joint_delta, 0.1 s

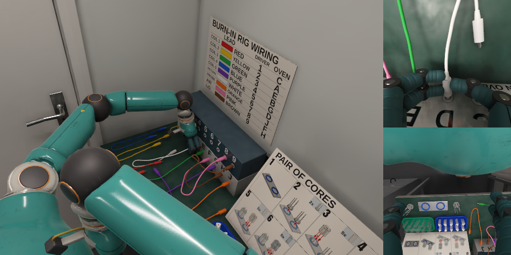R joints 156 56 -54 124 147 -98 26, 197 -63 326, 1 0 -100, 0 100 0, 126, tips 0 -75 146, 12 74 147, -12 74 147. L joints 102 74 -72 70 101 -77 -77, 638 359 34, 13 -14 -98, 11 99 -13, 5, tips 0 12 129, 12 -10 130, -12 -10 130. Torso joints 366. Base. Camera 169 -317 840, 43 63 -64, 85 -52 6

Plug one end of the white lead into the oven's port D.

R498500499499499499499500 L503486501475498497490495t500488493i500509496m500511494 B500500500
